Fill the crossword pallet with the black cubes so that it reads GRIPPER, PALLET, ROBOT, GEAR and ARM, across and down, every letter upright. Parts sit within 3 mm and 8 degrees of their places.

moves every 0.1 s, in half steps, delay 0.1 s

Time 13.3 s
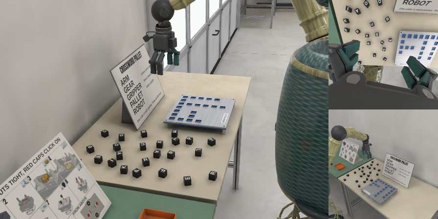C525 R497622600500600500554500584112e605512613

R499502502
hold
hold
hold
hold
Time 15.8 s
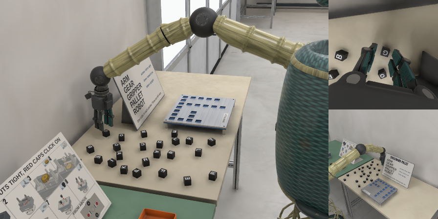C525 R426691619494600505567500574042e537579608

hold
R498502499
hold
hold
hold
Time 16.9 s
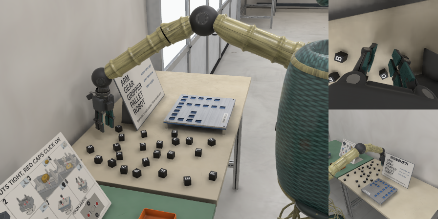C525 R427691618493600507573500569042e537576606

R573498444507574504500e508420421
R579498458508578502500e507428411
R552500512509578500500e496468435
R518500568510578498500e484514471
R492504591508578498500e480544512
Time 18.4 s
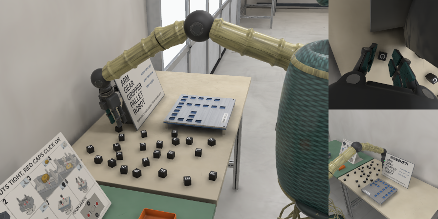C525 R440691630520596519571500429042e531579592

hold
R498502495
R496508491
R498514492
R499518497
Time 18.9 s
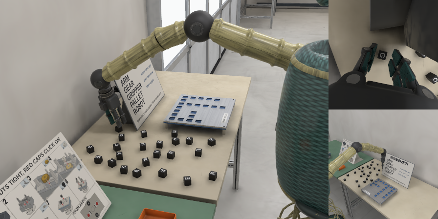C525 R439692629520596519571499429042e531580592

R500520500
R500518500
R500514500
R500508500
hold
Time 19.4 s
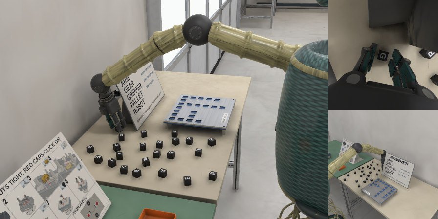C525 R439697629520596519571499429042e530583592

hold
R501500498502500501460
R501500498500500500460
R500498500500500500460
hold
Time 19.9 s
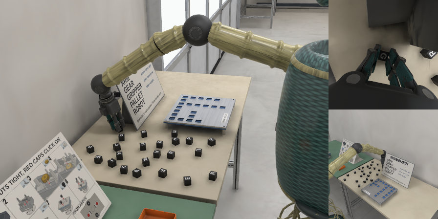C525 R439698629520596519571500429024e530583591

R500498500
R501484498
R499466497500498500500
R495448493500490500500
R490442485500480500500
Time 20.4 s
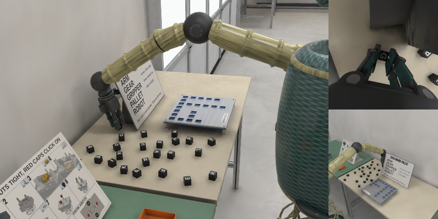C525 R439693629519596520572500430024e530580591

R482460470500460500500
R477482454500440500500e508470486
R488492442500430500500e516456488
R508486438499428502500e530438507
R534480441499426502500e544420519
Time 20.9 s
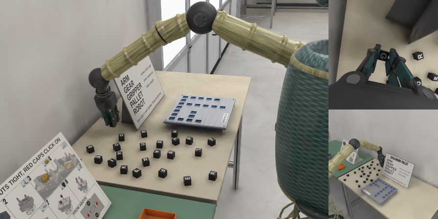C525 R435686618508596527596500472024e533570587

R552478453497426501500e554414522
R564478466498428499500e560416528
R569482473498428499500e563426538
R569482485498428499500e567434552
R572484497498428499500e569446566
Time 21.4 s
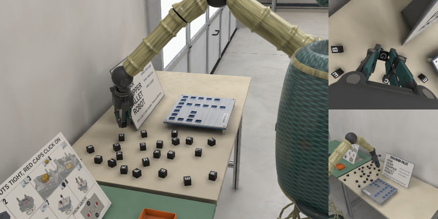C525 R451680608488596526591500541024e548548593

R570486508498428499500e574458583
R570488517498428499500e577474598
R568490525500428500500e583490612
R565492530500428500500
R563496536498426499500
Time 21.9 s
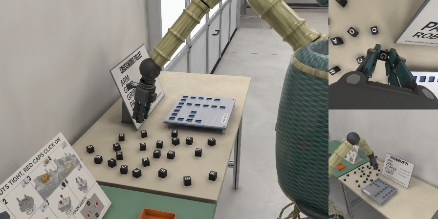C525 R470677611475596513545500590024e568538615

R560496541498426499500
R558498545500428500500
R555498545500430500500e599570628
R553498544500430500500e599582621
R553500549500428500500e594586605
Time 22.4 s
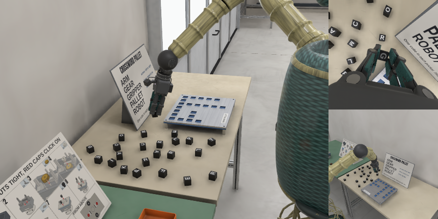C525 R486676622473596494478500598024e593549650

R553502549500428500500e585584586
R551504545500426500500e574578569
R543512539500426500500
R535522532500428500500
R523526521500436500500
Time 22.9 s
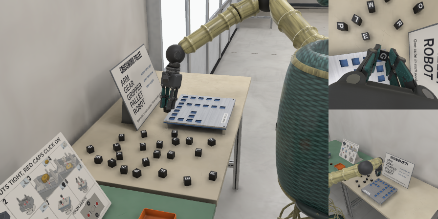C525 R499678634483596478421500561024e615571672

R514526512502446501500
R507522504502466501500
R503516499501486498500
R501508498501496498500
R498504499
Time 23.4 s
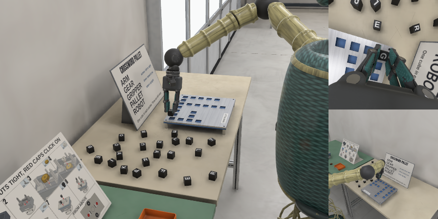C525 R502684637492596474405500531024e615580676

hold
hold
R501500498
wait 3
R504506500
R508512502500502500500
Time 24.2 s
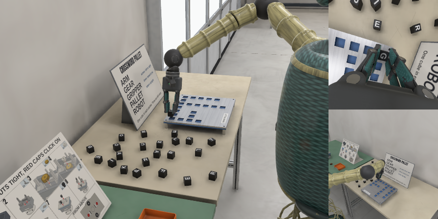C525 R502685637492596474405500531024e615580675

R506514501
R502510501
R500510500
R499512497
R499512497
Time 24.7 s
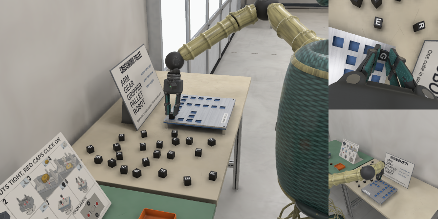C525 R503688637492596474405500532024e615581676

R500510500
hold
hold
R499500497500502500518
hold
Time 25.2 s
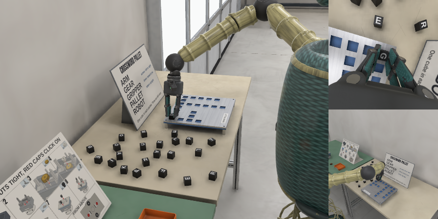C525 R503690637491596474405500532024e614582676

hold
R500500500
R500496500
R500484500
R499468497
R500448487502500501500
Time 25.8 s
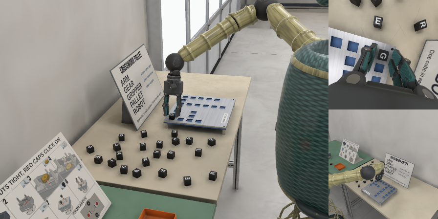C525 R503689637491596474405500533042e615581676

R501436473503500499500
R497452446505502498500e488460480
R494478418509502496500e463458471
R495496395510504494500e442452460
R494498384512504495500e432446450
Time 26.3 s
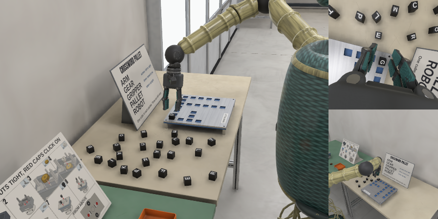C525 R503677626492597478406500534042e612571671

R495500377511504497500e423448441
R494502379509504496500e419450434
R494510379509504496500e414454427
R492518383510504494500e411462421
R494530392510504494500e409474420
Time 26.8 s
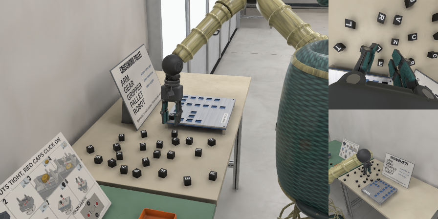C525 R501678594495599489407500538042e591557654

R496544405509504496500e413486422
R499550429509504496500e423496432
R500550453509504496500
R500540475505502498500
R501530489503502499500
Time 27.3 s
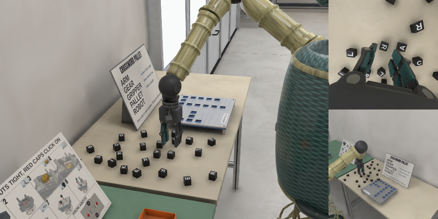C525 R500689572500600499409500541042e569553634

R501516498
R501508498500500500500
hold
hold
R500500500
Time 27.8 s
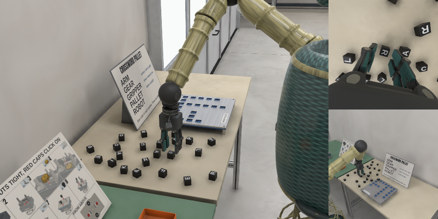C525 R500694570500600500409500542042e565555631

hold
hold
R496506498
R493514496500502500500
R495520497
R497522501
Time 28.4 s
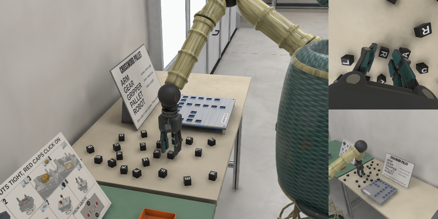C525 R499696570500600500410500543042e564555630

R499518502e492512502
R500510500e496510503
hold
hold
hold
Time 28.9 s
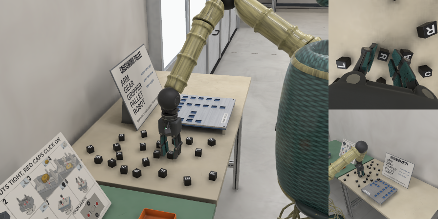C525 R499699570500600500410500543042e562558630

hold
R500502500500500500460
R500500500500500500460
R500500500500500500460
R500500500500500500470
hold
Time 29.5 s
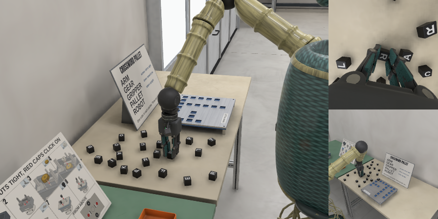C525 R499699570500600500410500543024e562558630

R501500498
R501496498
R500482500
R501462503
R502432513e540468519
R503410529e560462532
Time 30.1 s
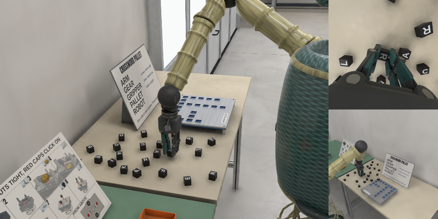C525 R499696570500600500410500543024e564555630

R505414555500498500500e571470545
R508434583500496500500e576486557
R509464607501494498500e574504565
R510488621501494498500e571518567
R511500624500496500500e566524563
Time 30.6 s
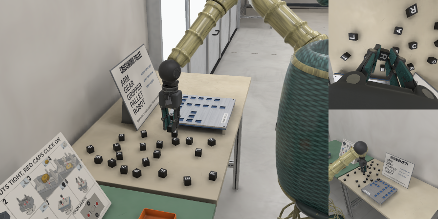C525 R501677588500600500408500540024e583550643

R511500624502496501500e563524556
R511502624503496499500
R509502623503494499500
R508504620502494501500e554528543
R509508614502496501500e549532540
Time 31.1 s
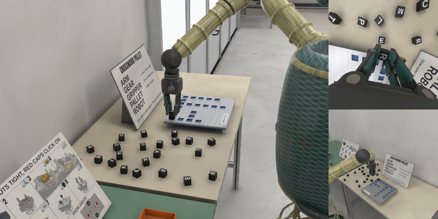C525 R504677622500600500407500536024e600557659

R510518596502496501500e535532532
R506528574500496500500
R503534549501496498500
R500532530503496499500
R501526512
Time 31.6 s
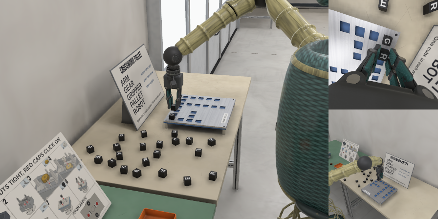C525 R506683645500600499405501532024e609565667

R501518503
R501510498
R499504497
hold
hold
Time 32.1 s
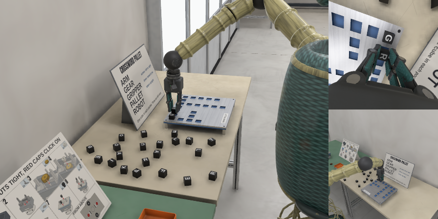C525 R506687647500600500405500531024e607567668

hold
R500500500
hold
R501502498
R501506498
R499510497
R498512499
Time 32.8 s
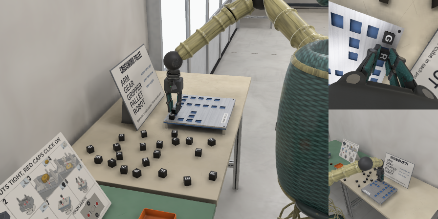C525 R507688647500600500405500531024e607567668

R500512500
R501510498
hold
hold
hold
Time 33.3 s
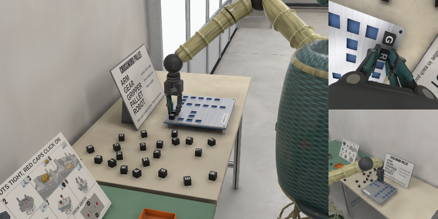C525 R506691647500600500405500531024e606568668

R500500500500502500518
Re504508505
hold
hold
R498492499
R499478497
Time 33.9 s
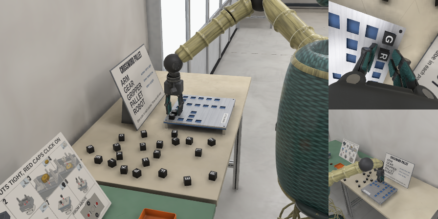C525 R507691647500600500405500532042e607569668

R497456494
R491434486
R477438467500504500500
R458462443500508500500e461480475
R441484423500512500500e435488465
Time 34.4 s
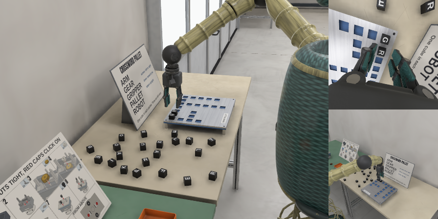C525 R504679644500600500406500533042e607562665

R432496411500512500500e418488454
R429498403500512500500e410490447
R428498401500512500500e410494443
R426500401500512500500e414498440
R426502401498512499500e415502439
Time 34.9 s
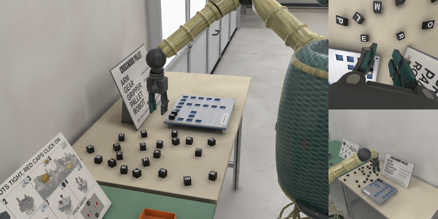C525 R486676620500600501410500543042e586559652

R428500402497512501500e419502436
R428500401499512502500e422506433
R428498402501512503500e424510430
R426498401499512502500e426512426
R428504402500512500500e427518425
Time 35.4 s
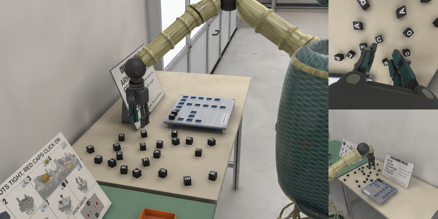C525 R466676593500600500416500554042e563561634

R427512404500512500500e429524421
R431524409499512502500e432532423
R439542420499512502500e437542430
R451552435499512502500e447544442
R464556453501512503500e459542458
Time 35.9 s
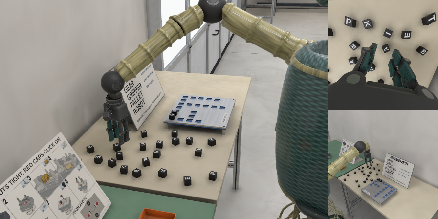C525 R447682567501600500422501563042e544569613

R478548473501510503500e472532471
R490536488e483522484
R496524498
R498514499
hold
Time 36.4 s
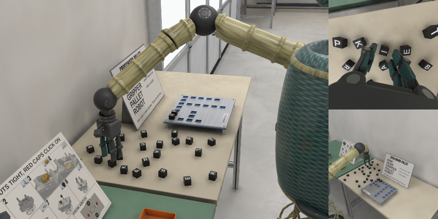C525 R441693560500600500427500568042e537577605

R500500500500502500500
hold
R502500501500500500500
hold
R500502500
R498508499500502500500
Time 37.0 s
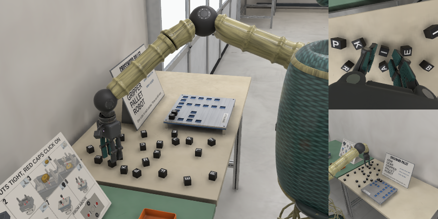C525 R441694560500600500427500568042e536578605

R498516499500504500500
R498522499
R500522500
R502516501
hold
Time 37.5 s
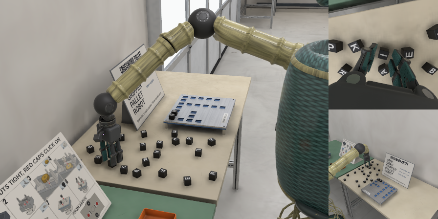C525 R441698560500600500428500570042e535580604

hold
hold
R500500500500500500460
R500500500500500500460
R500500500500500500461
hold
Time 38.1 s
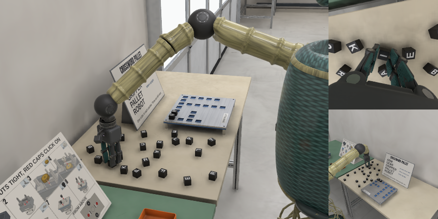C525 R441699560500600500428500570024e535580604

hold
hold
R501490498
R500474500
R504446505e517470511
R512416516500498500500e527454521
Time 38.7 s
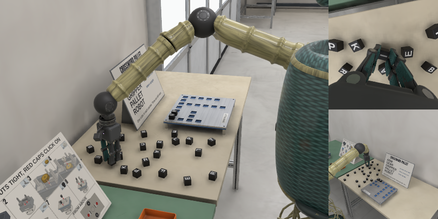C525 R441695560500600500428500570024e536579604

R524408536500494500500e542442536
R543424559500492500500e553444553
R558452579500490500500e563454570
R567478595499488497500e566470581
R571494601499488497500e567482583
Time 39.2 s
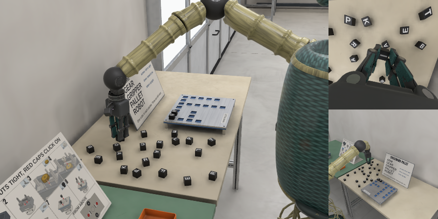C525 R451677574499600500424499565024e548565616

R572500602501488498500e570486581
R572500602501488498500
R574500603500488500500
R574502603500488500500e579494574
R572500602501488498500e579500572
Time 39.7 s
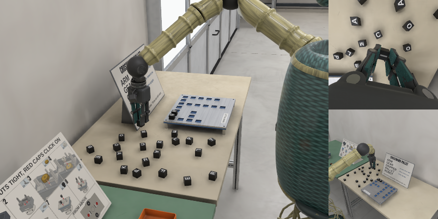C525 R471677602499600500417499556024e568560638

R571500604501488498500e581502566
R571500601501488498500e584504563
R572500599501488498500
R572498602500488500500
R571500601500488500500e588512552
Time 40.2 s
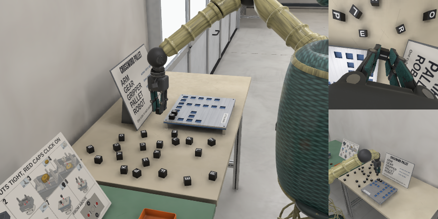C525 R491677631499600500411500546024e591560656

R569504596501488498500e583520549
R558512586501488498500e570520539
R548522571501488498500e554522531
R534530550503488499500
R522532530502490501500
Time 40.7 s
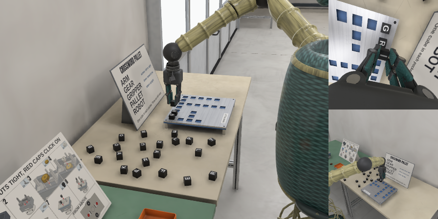C525 R507680654500600499406500535024e612565668

R512528516500494500500
R504520505
R500514500
hold
R499502497
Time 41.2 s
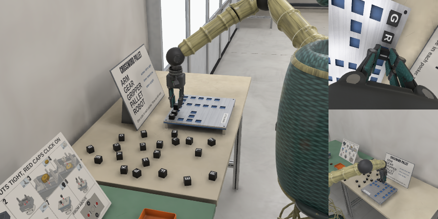C525 R510687657500600500405500531024e614569671

hold
R500500500
hold
hold
R503502499
R503508499
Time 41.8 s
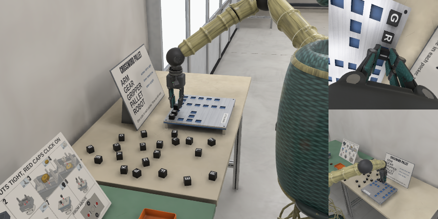C525 R510687657500600500405500532024e613569671

R503512499
R500514500
R500512500
R501508498502502501500
R501504498
